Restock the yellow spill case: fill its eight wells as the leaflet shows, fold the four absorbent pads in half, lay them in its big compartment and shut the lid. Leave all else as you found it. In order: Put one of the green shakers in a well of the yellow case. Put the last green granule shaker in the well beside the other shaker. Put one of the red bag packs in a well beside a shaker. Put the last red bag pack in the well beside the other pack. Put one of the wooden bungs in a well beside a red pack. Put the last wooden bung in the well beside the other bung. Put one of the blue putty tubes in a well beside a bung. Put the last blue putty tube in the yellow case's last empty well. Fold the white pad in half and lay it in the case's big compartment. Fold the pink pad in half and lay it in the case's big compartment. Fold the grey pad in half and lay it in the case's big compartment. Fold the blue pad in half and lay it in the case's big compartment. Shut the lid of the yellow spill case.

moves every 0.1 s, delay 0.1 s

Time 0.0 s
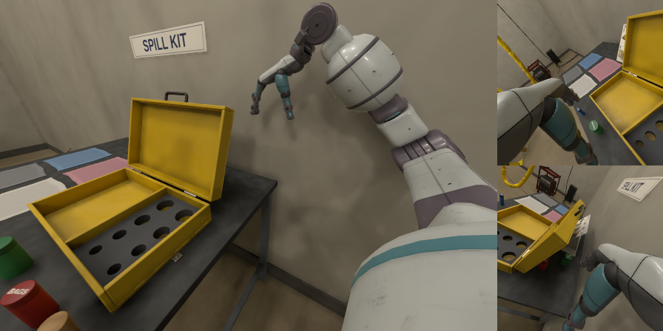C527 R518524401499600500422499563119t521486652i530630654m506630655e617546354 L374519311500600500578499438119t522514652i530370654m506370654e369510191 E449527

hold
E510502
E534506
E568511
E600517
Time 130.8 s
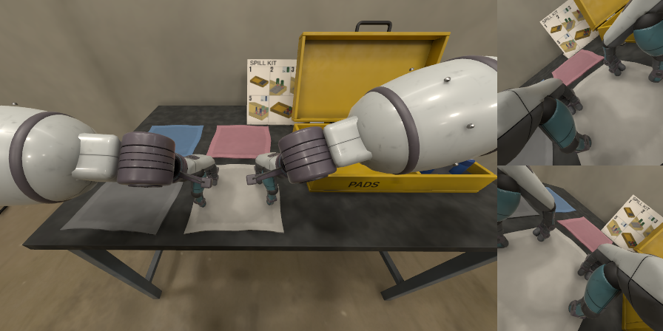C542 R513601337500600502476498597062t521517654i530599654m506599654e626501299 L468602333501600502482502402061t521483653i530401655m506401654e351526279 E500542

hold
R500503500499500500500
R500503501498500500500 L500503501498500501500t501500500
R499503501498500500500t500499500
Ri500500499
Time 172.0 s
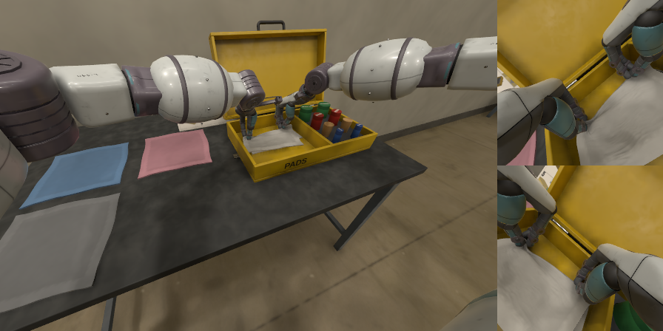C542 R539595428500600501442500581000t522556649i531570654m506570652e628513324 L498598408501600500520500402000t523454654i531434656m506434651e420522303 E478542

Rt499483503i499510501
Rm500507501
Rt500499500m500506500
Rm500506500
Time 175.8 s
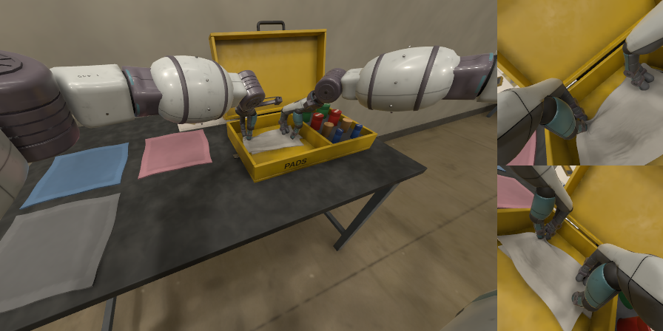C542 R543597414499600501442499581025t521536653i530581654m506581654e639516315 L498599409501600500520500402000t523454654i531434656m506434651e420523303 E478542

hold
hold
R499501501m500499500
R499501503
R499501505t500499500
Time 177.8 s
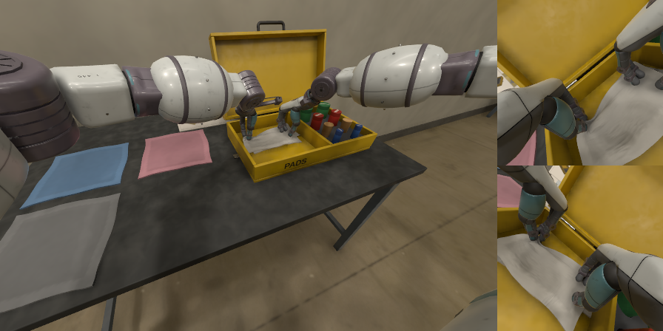C542 R542597419499600501442499581024t521536653i530580654m506581654e635515319 L498599409501600500520500402000t523454654i531434656m506434651e420523303 E478542

R500500500t500502500i500498500
R501499499t500498501i500501501m500500501
R501499498
R501499497501500500500
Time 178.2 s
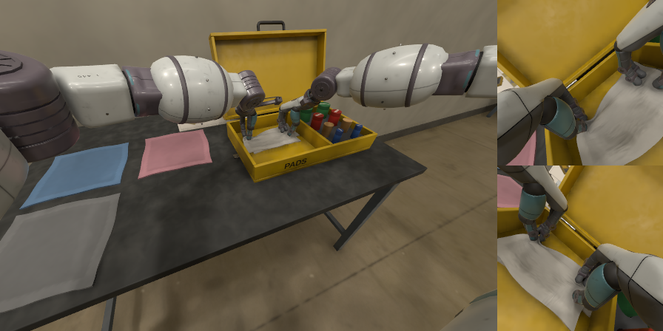C542 R542597419499600501442499581017t522539653i530577654m506578654e636515319 L498599408501600500520500402000t523454654i531434656m506434651e421523303 E478542

R501499497i500499500m500499500
R502499497
R502500496500500501500
R501500496501500501500m500499500
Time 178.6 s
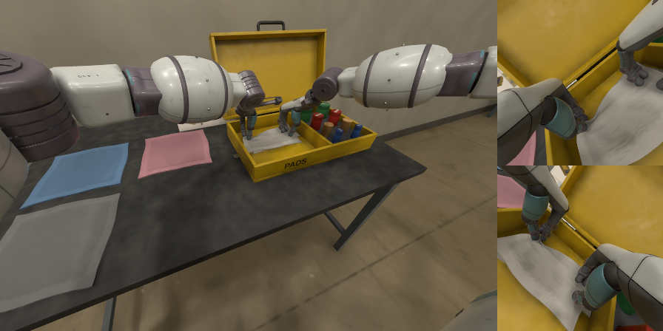C542 R542596418499600502442498581018t522538653i530577654m506578654e637515318 L498599409501600500520500402000t523454654i531434656m506434651e420523303 E478542

R501500496
R502500496
R502500495
R502500495501499501500
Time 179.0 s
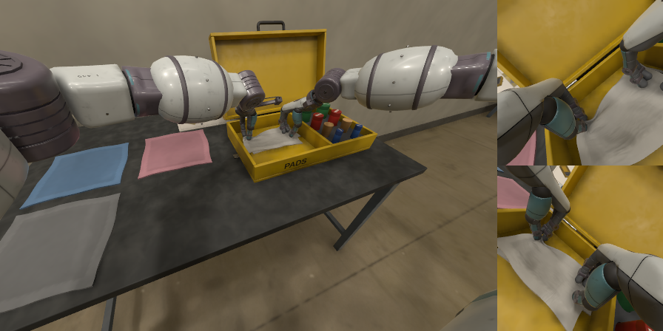C542 R543596416498600503442497581018t522538653i530576654m506577654e639516316 L498599409501600500520500402000t523453654i531434656m506434651e420523303 E478542

R501500496
R502501496t499498500i500503500m500502500
R502500496t499497500i500504500m500503500
R502500496501500500500m500503500
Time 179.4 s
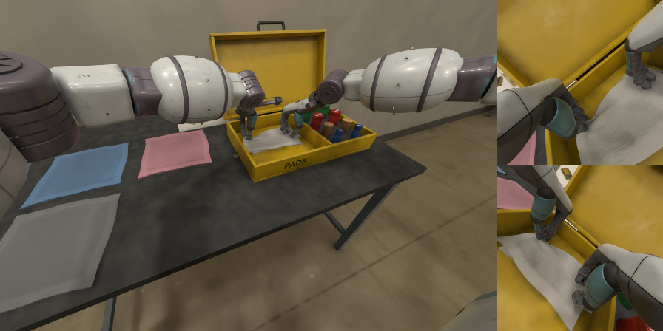C542 R544596414497600504441495581019t522538653i530577654m506578654e641516314 L498599409501600500520500402000t523453654i531434656m506434651e420523303 E478542

R501500496
R501500495
R502500495500500501500
R502500496
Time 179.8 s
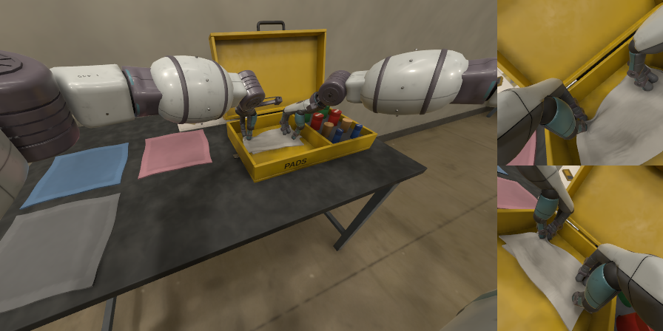C542 R544596413497600505441494581024t521536653i530580654m506581654e642517313 L498599409501600500520500402000t523453654i531434656m506434651e420523303 E478542

R502501496501500501500
R502501496
R502501495
R502500496
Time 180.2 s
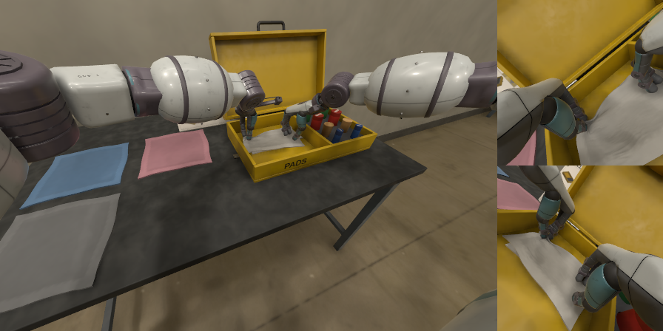C542 R545596411496600506441493581024t521536653i530580654m506581654e645518311 L498599408501600500520500402000t523453654i531434656m506434651e420523303 E478542

R502501496
R502501496501500501500
R501501496
R501501497
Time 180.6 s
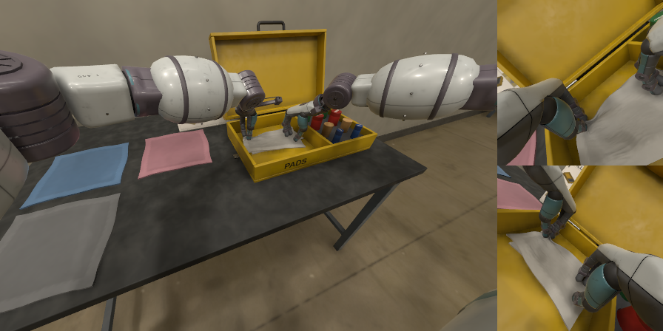C542 R546597409495600507441492581024t521536653i530580654m506581654e646519309 L498599408501600500520500402000t523453654i531434656m506434651e421523303 E478542

R500501498
hold
R501501500
R501501500
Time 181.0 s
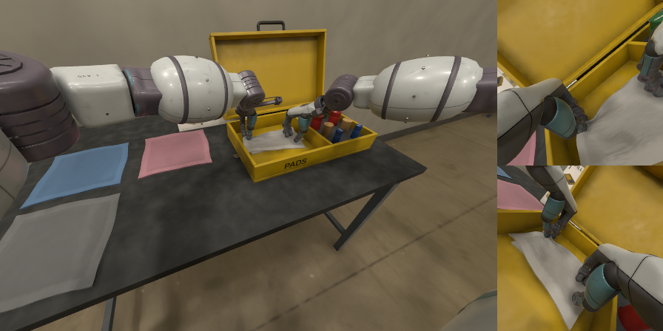C542 R546597408495600507441491581024t521536653i530580654m506581654e647520308 L498599409501600500520500402000t523453654i531434656m506434651e420523303 E478542

Rt500499501
R500501500
hold
Rt501499500
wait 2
R500501500t500499500
hold
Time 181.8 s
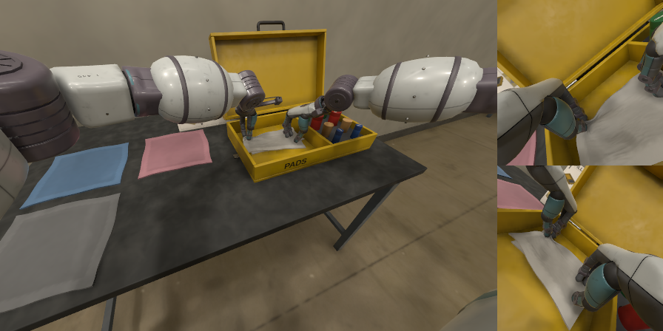C542 R546597408495600507441491581024t522536653i530580654m506580654e647520308 L498599409501600500520500402000t523453654i531434656m506434651e420523303 E478542

R500502500
hold
R500502500
R500502500
hold
R500502500t500498500
hold
Ri500501501
Rt500498501
R500502500
Rm500501500
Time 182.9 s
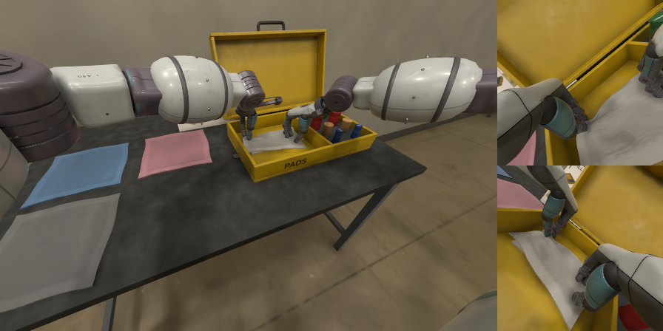C542 R546598408495600507441491581024t521536653i530580655m506580654e647520308 L498599409501600500520500402000t523453654i531434656m506434651e420523303 E478542

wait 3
R500501501
R500500501
R500499500m500500501
R500499500500501500500t500498500
R500498499
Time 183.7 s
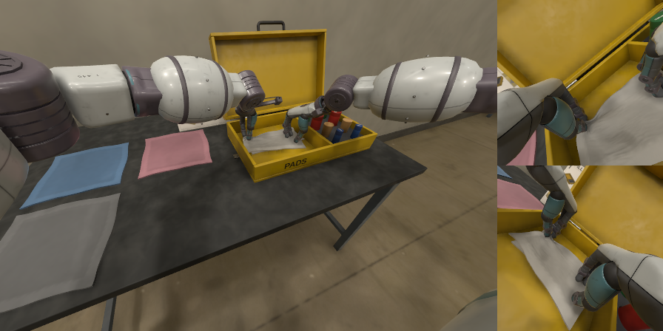C542 R546597408495600507442491581025t521535654i530581655m506581655e647520308 L498599409501600500520500402000t523453654i531434656m506434651e421523303 E478542

R500498499500502500500t500498500
R500498499500503500500
R500498498500503500500t500501500
R500497497500504500500
